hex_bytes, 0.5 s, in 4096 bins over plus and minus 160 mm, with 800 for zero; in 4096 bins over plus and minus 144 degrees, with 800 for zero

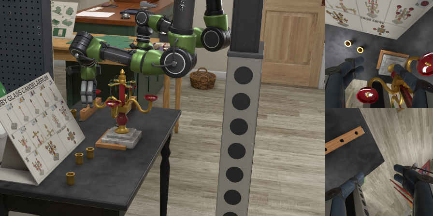R -30 530 2132, 30 88 37, 51 -47 71, 65, tips 0 -42 146, 12 40 146, -12 40 147. L -247 552 1716, 3 100 5, 9 -5 99, 65, tips 0 42 145, 12 -40 147, -12 -40 147. Base. Camera 1491, 1 32 95, 100 -3 0

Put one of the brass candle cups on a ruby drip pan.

8047FE8018008008007B98008008008008008008008008007D7507C578148167167BF800800800800800800800800800800800800
